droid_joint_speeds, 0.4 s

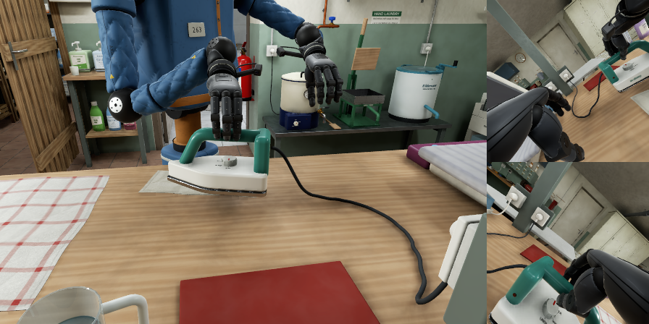R joints 10 14 -20 121 -37 -100 56, 462 -314 176, 22 -26 -94, 61 -71 34, 22, tips 18 26 124, 25 65 125, 6 63 124, -14 60 121. L joints 58 30 -74 104 33 -44 35, 519 -9 196, 23 -23 -94, -67 67 -33, 68, tips 17 -4 123, 27 -89 125, 6 -89 124, -16 -89 121. Torso joints 497. Camera 851 -808 399, -53 73 -42, 81 59 0

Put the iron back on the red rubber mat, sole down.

[0.36, 0.15, 0.26, -0.57, 0.43, 0.42, -0.09, 0.93, 0.000, 0.000, 0.000, 0.000, 0.000, 0.000, 0.000, 0.000, 0.000, 0.000, 0.000, 0.000, 0.00, 0.00, 0.00, 0.00, 0.00, 0.00, 0.00, 0.28, 0.000, 0.000, 0.000, 0.000, 0.000, 0.000, 0.000, 0.000, 0.000, 0.000, 0.000, 0.000, 0.000]
